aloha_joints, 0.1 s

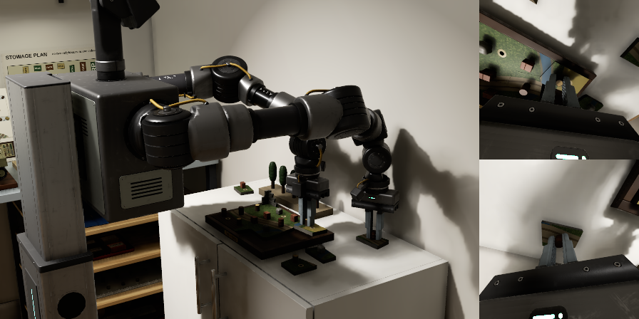R joints 94 14 -121 61 -66 18 110, 644 -219 824, 0 0 -100, -49 87 0, 14. L joints 97 -17 -118 64 -63 21 9, 529 -86 843, -3 -4 -100, 25 -97 3, 14. Torso joints 690. Base. Camera -431 -1379 1481, 49 83 -28, 86 -51 -3
[1.701, -0.295, -2.063, 1.116, -1.099, 0.372, 0.151, 0.12, 1.648, 0.244, -2.106, 1.061, -1.146, 0.307, 1.926, 0.12, 0.690, 0.000, 0.000, 0.000]

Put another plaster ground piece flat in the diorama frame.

[1.698, -0.328, -2.087, 1.091, -1.114, 0.363, 0.154, 0.00, 1.648, 0.242, -2.107, 1.057, -1.146, 0.309, 1.924, 0.00, 0.690, 0.000, 0.000, 0.000]
